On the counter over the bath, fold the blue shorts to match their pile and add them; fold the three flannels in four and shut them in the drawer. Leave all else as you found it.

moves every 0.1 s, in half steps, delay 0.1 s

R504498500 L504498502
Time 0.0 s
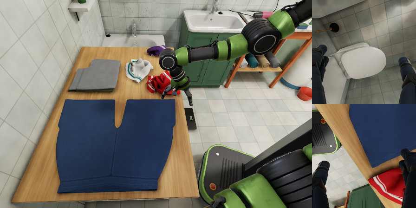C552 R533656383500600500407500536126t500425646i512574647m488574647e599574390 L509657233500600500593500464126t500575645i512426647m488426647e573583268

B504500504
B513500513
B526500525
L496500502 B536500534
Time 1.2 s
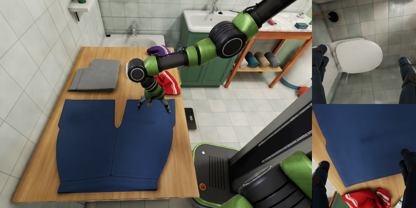C552 R504656367500600500402500520126t500425646i512574647m488574647e569575386 L505657216500600500598500480126t500575645i512426647m488426647e562584262

B504500503
B505500504
B506500505
B507500506
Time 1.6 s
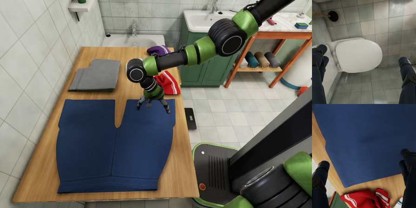C552 R502657366500600500402500519126t500425646i512574647m488574647e566573385 L504657215500600500598500481126t500575645i512426647m488426647e560582261

B507500507
B507499508
B508500508
B509500508
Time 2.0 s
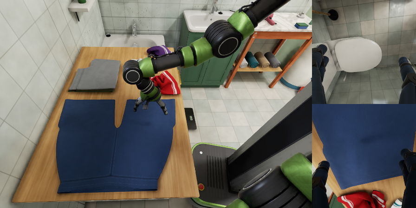C552 R499656364500600500402500517126t500425646i512574647m488574647e563574384 L504657213500600500599500483126t500575645i512426647m488426647e560583260

B509500509
B510500510
B511500510
B511500510
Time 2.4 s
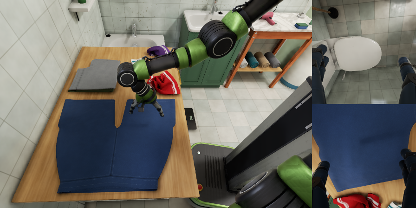C552 R494657361500600500401500515126t500425646i512574647m488574647e558574383 L503657210500600500599500485126t500575645i512426647m488426647e558583258

B510500511
B511500511
B511499511
B511499511
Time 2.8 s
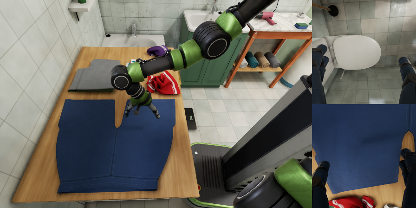C552 R489656357500600500401500512126t500425646i512574647m488574647e552574381 L503657207500600500599500489126t500575645i512426647m488426647e556583257

B511500511
B511500510
B511500510
B510500510
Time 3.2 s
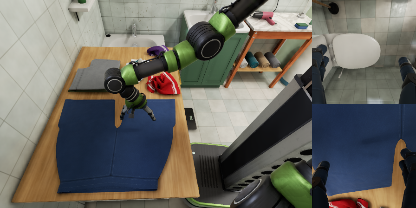C552 R484657354500600500400500508126t500425646i512574647m488574647e546574380 L503657204500600500600500492126t500575645i512426647m488426647e554583255

B510500510
B509500509
B509500509
B508500508
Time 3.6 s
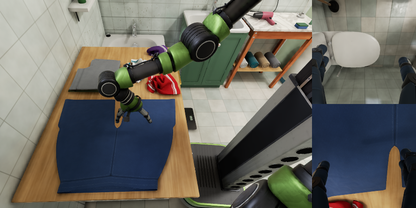C552 R479657350500600500400500506126t500425646i512574647m488574647e541574378 L503657201500600500600500495126t500575645i512426647m488426647e553583254

B508500507
B507500506
B506500506
B505500505
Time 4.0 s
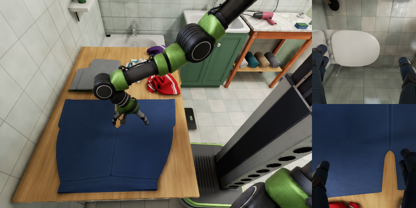C552 R476657347500600500400500504126t500425646i512574647m488574647e537574376 L502657198500600500600500497126t500575645i512426647m488426647e551583252

B504500504
B503500503
hold
B501500501
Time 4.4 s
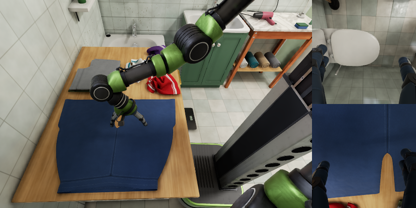C552 R475657346500600500400500502126t500425646i512574647m488574647e535574375 L502657197500600500600500498126t500575645i512426647m488426647e551583252

hold
hold
hold
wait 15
R503500504498502504500t500507500i500493500m500493500 L503498508494498508500t500492500i500508500m500508500
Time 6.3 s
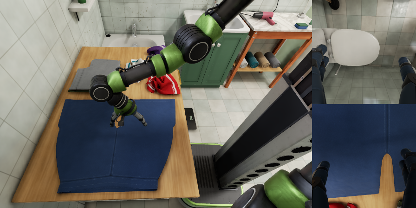C552 R474657345500600500400500502126t500425646i512574647m488574647e534574375 L502657197500600500600500498126t500575645i512426647m488426647e550583251

Rt500512500i500488500m500488500 L503498512487494514500t500488500i500512500m500512500
Rt500511500i500489500m500489500 L505498513487494514500t500489500i500511500m500511500
Rt500511499i500490499m500490499 Lt500489500i500511500m500511500
Rt500511500i500489500m500489500 Lt500489500i500511500m500511500
